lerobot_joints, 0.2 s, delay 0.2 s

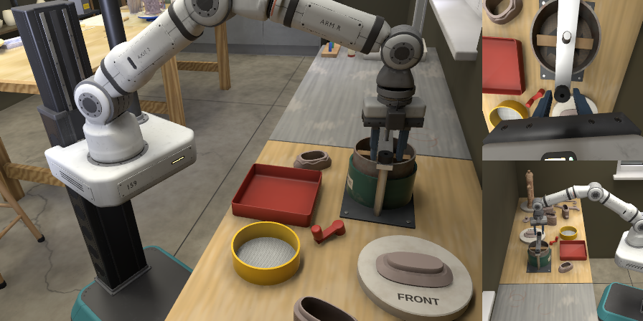R joints -23 49 60 0 70 -99, 697 269 170, 1 0 -100, 85 53 1, 41. Torso joints 481. Base. Camera 960 -452 594, -60 62 -51, 75 66 -6
{"j1.pos": -22.9, "j2.pos": 49.4, "j3.pos": 60.4, "j4.pos": -0.2, "j5.pos": 69.8, "j6.pos": -99.3, "grip.pos": 37, "t1.pos": 480.9, "forward.pos": 0.0, "left.pos": 0.0, "turn_left.pos": 0.0}

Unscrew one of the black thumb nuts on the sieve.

{"j1.pos": -22.8, "j2.pos": 49.4, "j3.pos": 60.6, "j4.pos": 0.1, "j5.pos": 69.6, "j6.pos": -43.3, "grip.pos": 37, "t1.pos": 480.9, "forward.pos": 0.0, "left.pos": 0.0, "turn_left.pos": 0.0}
